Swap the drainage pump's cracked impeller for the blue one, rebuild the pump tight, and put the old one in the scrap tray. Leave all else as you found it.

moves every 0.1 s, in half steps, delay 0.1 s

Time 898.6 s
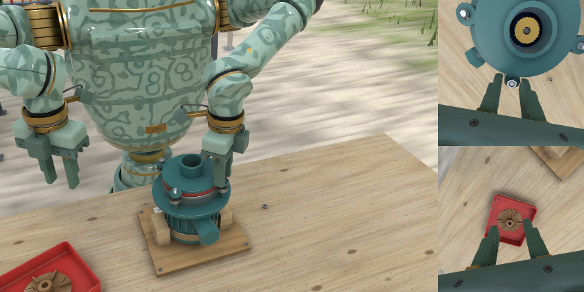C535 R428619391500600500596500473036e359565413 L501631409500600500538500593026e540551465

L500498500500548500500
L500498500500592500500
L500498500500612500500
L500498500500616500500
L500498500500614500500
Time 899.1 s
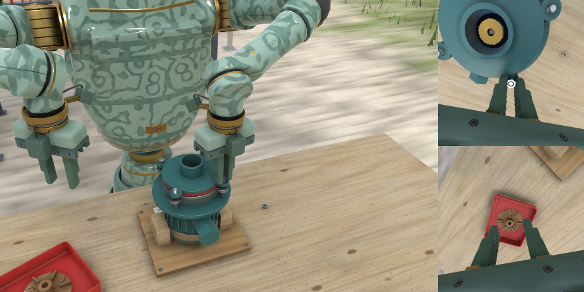C535 R428619391500600500596500474036e359565413 L501631409500600500582500557012e544557465

L500498500500612500500
L500498500499614498500
L500498500499616498500
L500498500499614498500
L500498500499612498500
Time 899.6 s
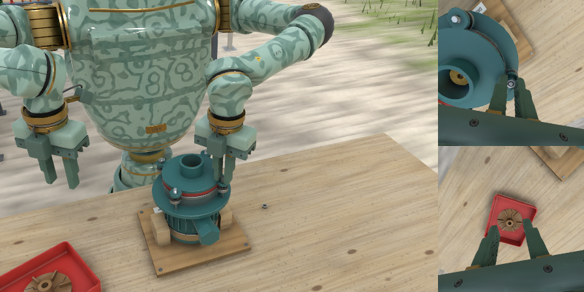C535 R428619391500600500596500473036e359565413 L501631409500600500582500443012e548568464

L498498501499614498500
L498500501499616498500
L498500501499614498500
L498500501499614498500
L498500501499614498500
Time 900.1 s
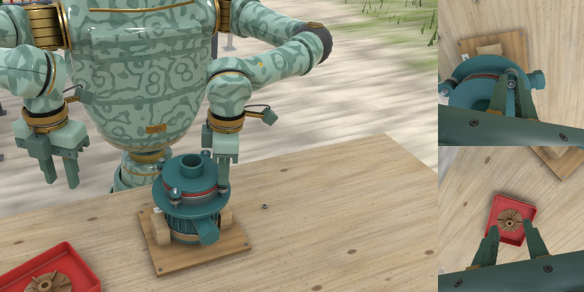C535 R428619391500600500596500473036e359565413 L501631409500600500489500401012e549578464

L498500501501614497500
L498500501501614497500
L498500501500616500500
L498500501500614500500
L498500501500612500500
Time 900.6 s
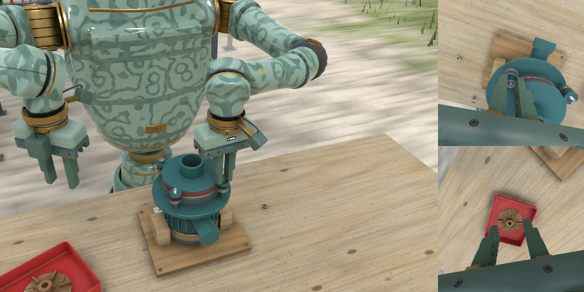C535 R428619391500600500596500473036e359565413 L501631409500600500407500465012e548587463

L498500501500614500500
L498500501499614498500e485538499
L498500501499616498500
L498500501500606500500e489522499
L498500501500564500500
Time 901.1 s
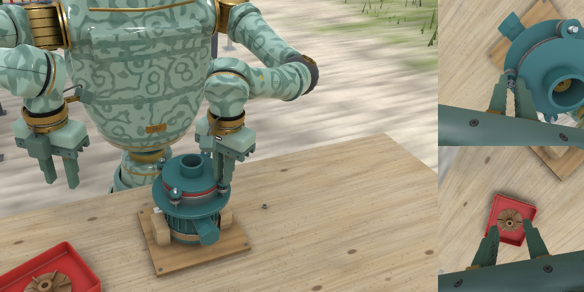C535 R428619391500600500596500473036e359564413 L501631409500600500425500566012e545596463

L498500501500524500500
hold
hold
L498500501500500500514
hold
